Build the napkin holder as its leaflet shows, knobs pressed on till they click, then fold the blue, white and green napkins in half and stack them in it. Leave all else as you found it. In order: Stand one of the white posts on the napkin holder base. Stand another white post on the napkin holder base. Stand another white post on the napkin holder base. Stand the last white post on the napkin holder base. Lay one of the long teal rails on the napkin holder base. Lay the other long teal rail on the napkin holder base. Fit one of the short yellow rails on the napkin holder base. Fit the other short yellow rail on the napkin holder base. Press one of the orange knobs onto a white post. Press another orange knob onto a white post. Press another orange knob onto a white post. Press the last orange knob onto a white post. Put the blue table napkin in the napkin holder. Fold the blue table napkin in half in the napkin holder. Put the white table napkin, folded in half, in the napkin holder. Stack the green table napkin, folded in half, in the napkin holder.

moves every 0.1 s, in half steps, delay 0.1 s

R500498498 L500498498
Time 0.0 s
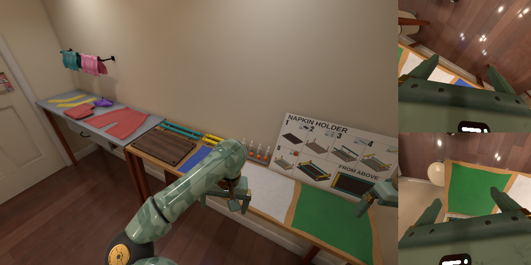C534 R631631327500600499401500516110e692574288 L515628335500600499401500516110e463600292

B500501500
B501504499
B503509498
B505514497
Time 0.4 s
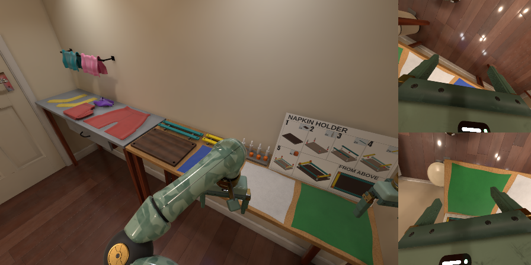C534 R631631327500600499401500516110e691574288 L515628335500600499401500517110e462600292

R498500502 B506518497
B507522496
B508527495
B510531494
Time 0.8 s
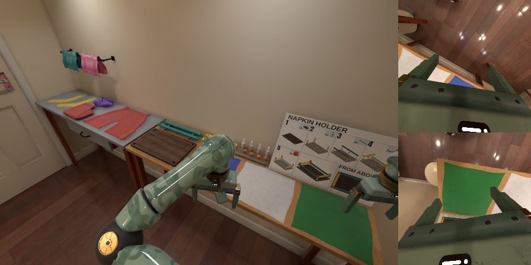C534 R624631331500600499402500517110e685574291 L508628340500600499402500518110e456600297

B512535493
B513539493
B513542492
L498500500 B514546491
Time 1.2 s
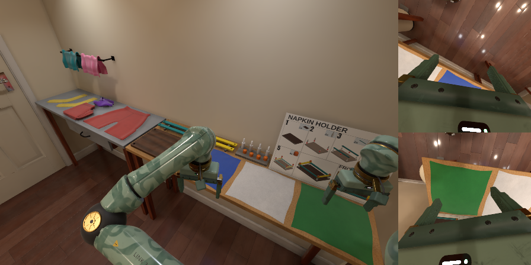C534 R611631339500600499402500520110e672574296 L496628350500600499402500520110e443600307

B516550491
B517552490
B518555489
B519558489
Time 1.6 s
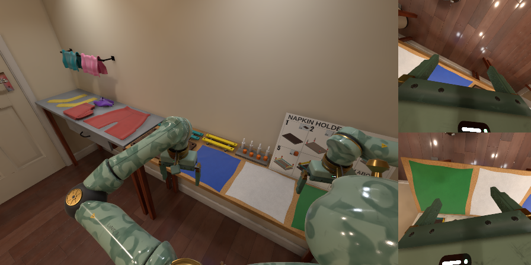C534 R594631349500600499403500522110e654574304 L479628364500600499403500523110e426600322

B520560489
B521562488
B521565488
B521566488
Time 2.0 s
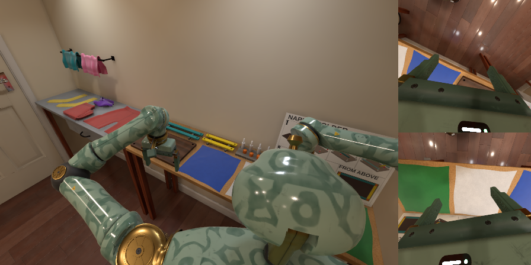C534 R576631360500600499403500526110e633574315 L462628379500600499403500526110e405600341

B522567487
B523568487
B523570487
B523570487
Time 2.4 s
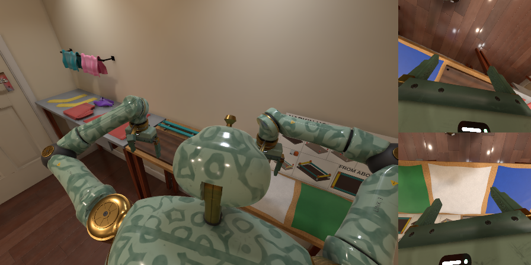C534 R552631377500600499405500530110e609574328 L438628401500600499405500530110e383600363

B523570487
B523570486
B523569486
B523569487
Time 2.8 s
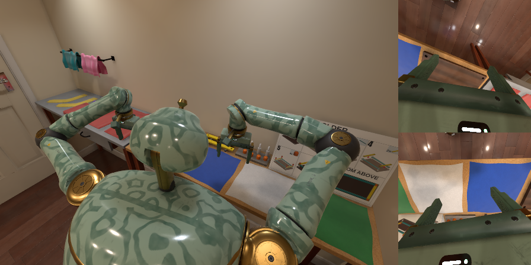C534 R530631394500600499406500534110e585574343 L417628423500600499406500534110e360600387

B522568487
B521566488
B521565488
B521563488
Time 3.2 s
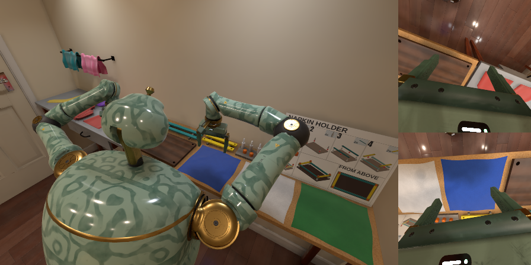C534 R509631411500600499407500537110e562574357 L398628444500600499407500538110e339600410

B520562488
B519559489
B519555490
B518553490
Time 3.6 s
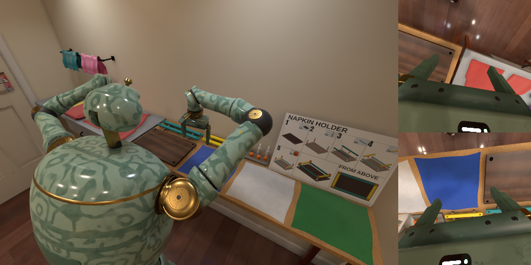C534 R491631427500600499409500541110e542574372 L381628464500600499409500541110e321600433

B516550490
B515547491
B514544492
B513540492
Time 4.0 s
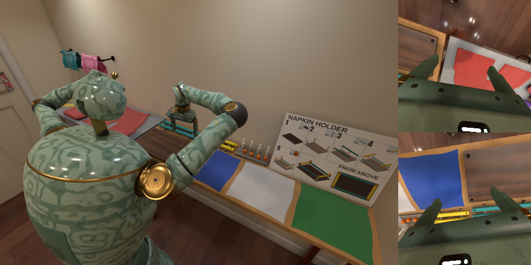C534 R477631440500600499410500543110e526574384 L368628480500600499410500543110e307600452

B512536493
B510532494
B509527495
B508524496
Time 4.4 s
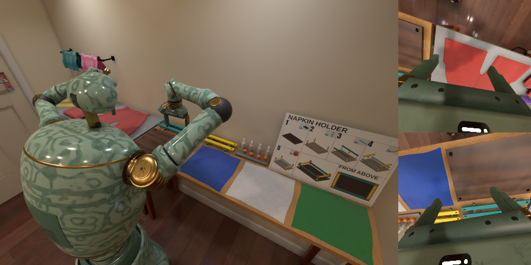C534 R467631450500600499411500545110e514574393 L359628492500600499411500545110e297600466

B506520496
B504515497
B503510498
B502506499
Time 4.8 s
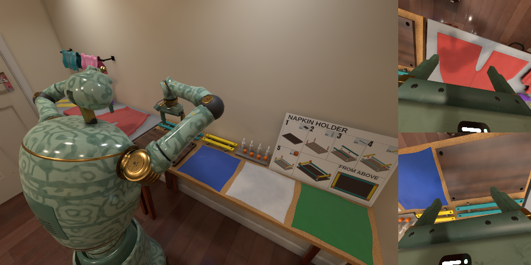C534 R463631455500600499411500546110e508574399 L355628498500600499411500546110e292600473

hold
hold
hold
hold
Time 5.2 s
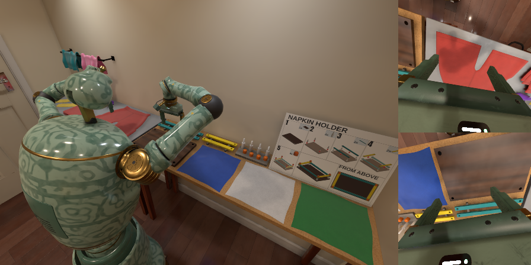C534 R462631456500600499411500546110e507574400 L354628499500600499411500546110e291600475

R496500499500502502500
R490500498501504506500
R482500497502506512500e505504497
R472498495501510516500e505502495
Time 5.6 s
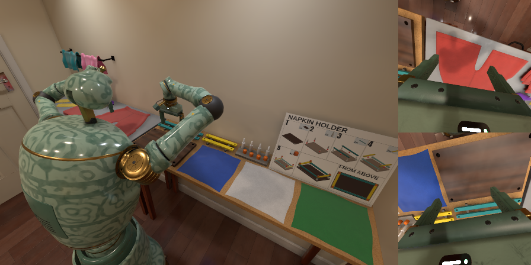C534 R461631456496600500412497548110e508575399 L354628499500600499411500546110e291600475

R464496494500516522500e505502493
R456494495499520528500e508504491
R448490495498524534500e510506489
R440484494495528540500e512508488
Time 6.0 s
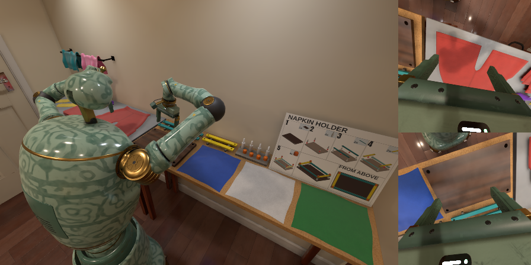C534 R452631455478598501421482559110e509575398 L354628499500600499411500546110e291600475

R434476493492534545500e514512486
R430464496489540551500e517514485
R429452498484546556500e519516481
R431440501478550561500e519518481
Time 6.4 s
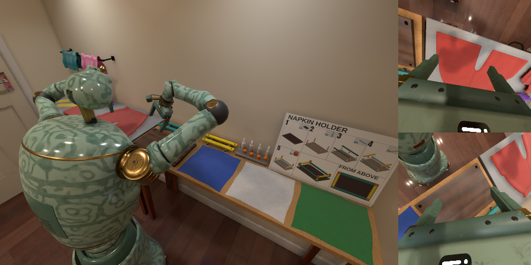C534 R439626454451587505446466577110e512577395 L354628499500600499411500546110e291600475

R436428508470554568500e520520479
R447416515464556571500e520520477
R462406522455560576500e518518477
R479400529448562581500e521522473
